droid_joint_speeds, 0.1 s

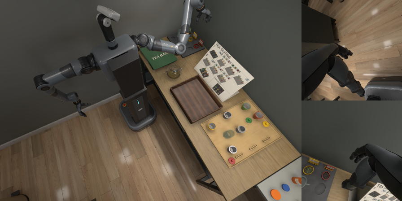R joints -48 54 81 99 37 -105 51, 39 -791 1173, -3 1 -100, -29 -96 0, 69, tips 17 4 124, 27 89 125, 6 90 125, -13 41 66. L joints 16 94 -94 94 -94 34 -64, 98 473 682, -15 -50 -85, 45 -80 40, 96, tips 17 13 122, 29 -106 123, 6 -107 125, -18 -107 121. Torso joints 691. Base. Camera -705 132 2000, 37 -18 -91, -52 -86 -4

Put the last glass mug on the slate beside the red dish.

[0.00, 0.01, -0.01, 0.01, 0.00, -0.01, 0.01, 0.28, 0.000, 0.000, 0.000, 0.000, 0.000, 0.000, 0.000, 0.000, 0.000, 0.000, 0.000, 0.000, 0.01, -0.02, 0.01, -0.02, 0.02, 0.03, -0.01, 0.00, 0.000, 0.000, 0.000, 0.000, 0.000, 0.000, 0.000, 0.000, 0.000, 0.000, 0.000, 0.000, 0.000, -0.065, 0.001, -0.28]
